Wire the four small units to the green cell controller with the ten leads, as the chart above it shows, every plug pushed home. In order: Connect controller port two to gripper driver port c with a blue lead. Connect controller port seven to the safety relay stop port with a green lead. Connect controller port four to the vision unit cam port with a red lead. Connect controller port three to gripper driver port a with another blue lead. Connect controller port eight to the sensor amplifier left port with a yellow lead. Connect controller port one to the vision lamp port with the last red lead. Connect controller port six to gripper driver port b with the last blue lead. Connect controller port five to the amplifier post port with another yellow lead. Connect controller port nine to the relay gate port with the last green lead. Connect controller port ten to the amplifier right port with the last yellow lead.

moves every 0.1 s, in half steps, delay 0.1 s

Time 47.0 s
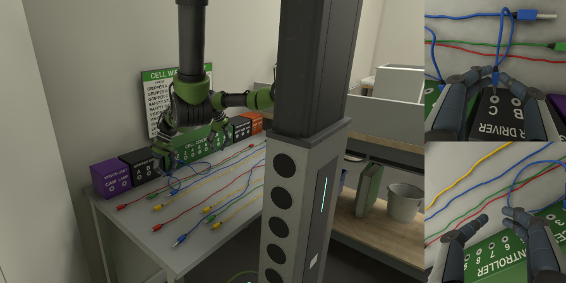C522 R508629543489599500407489464023t500479645i512519646m488520647e570551494 L453637501505599510428510432008t500514645i512488646m488488646e489550431

hold
L494498503
L489496506501500501500
L484496510
L484496513
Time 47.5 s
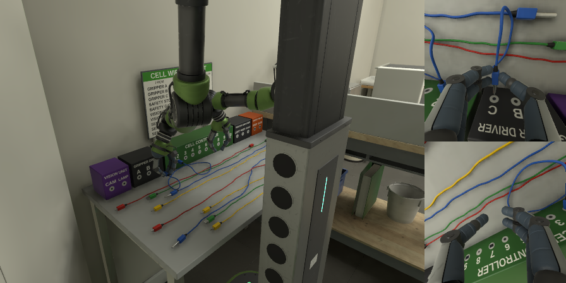C522 R508629543489599500407489464023t500479645i512519646m488520647e570551494 L453637502504599510428510432008t500514645i512488646m488488646e488550431

L484498515
L483498517
L480498517
L479498518t500493498i500507498m500506498
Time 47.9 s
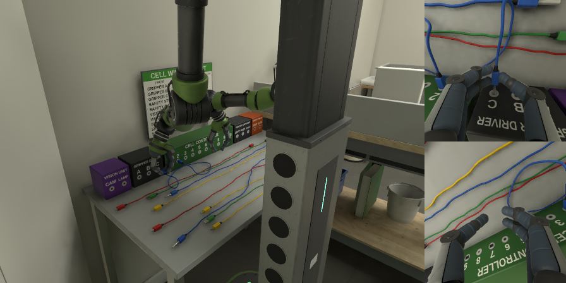C522 R508629543489599500407489464023t500479645i512519646m488520647e570551494 L450637504504599511428510432008t500514645i512488646m488488646e487549434

L479498521t500488495i500510496m500510496
L476498524t500486494i500512495m500512495
L476498524t500484493i500514494m500513495
L473498527t500483492i500516493m500515494
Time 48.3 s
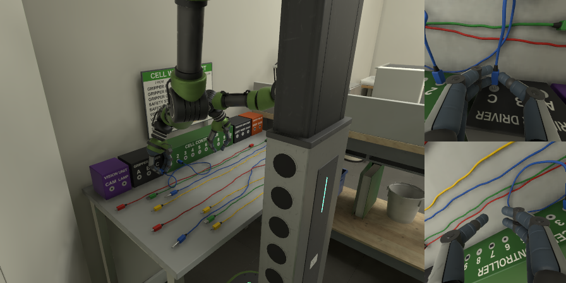C522 R508628543489599500407489464023t500479645i512519646m488520647e570551494 L447637507505599510428510432007t500513644i512488646m488488646e485548438

L476498524
hold
Lt500483491i500515494m500514494
hold
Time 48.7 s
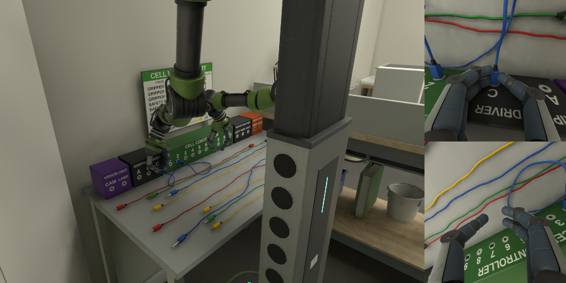C522 R508628543488599500407489464023t500479645i512519646m488520647e570551494 L445637509505599510427510432007t500512644i512488646m488488646e484547441

hold
hold
L494500506t500491496i500508497m500508497
L499500501500500500500t500500501i500501500m500501500
L500500500t500502500i500499500m500499500
